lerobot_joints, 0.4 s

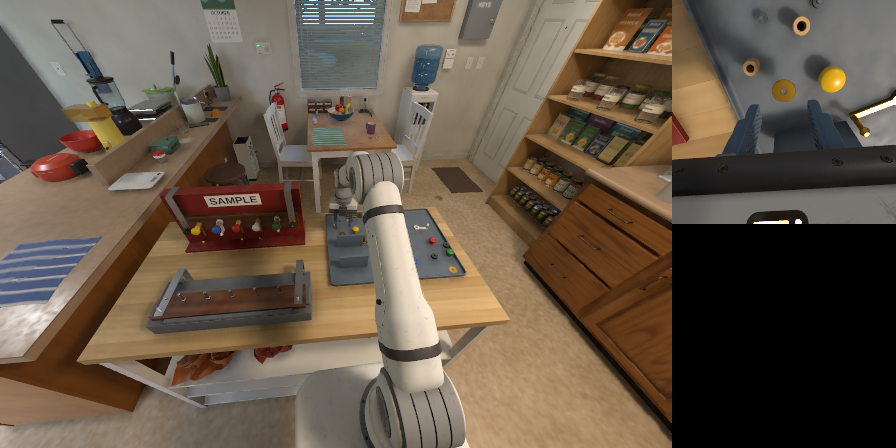R joints -2 51 76 0 54 13, 712 27 75, 0 0 -100, -19 -98 0, 47. Torso joints 554. Base. Camera 6 140 731, 73 -9 -68, -12 -99 0
{"j1.pos": -2.4, "j2.pos": 50.7, "j3.pos": 75.9, "j4.pos": -0.1, "j5.pos": 53.6, "j6.pos": 13.1, "grip.pos": 43, "t1.pos": 553.7, "forward.pos": 0.0, "left.pos": 0.0, "turn_left.pos": 0.0}

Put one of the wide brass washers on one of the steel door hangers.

{"j1.pos": -2.4, "j2.pos": 51.3, "j3.pos": 75.9, "j4.pos": -0.2, "j5.pos": 52.9, "j6.pos": -32.0, "grip.pos": 43, "t1.pos": 553.7, "forward.pos": 0.1, "left.pos": 0.0, "turn_left.pos": 0.0}
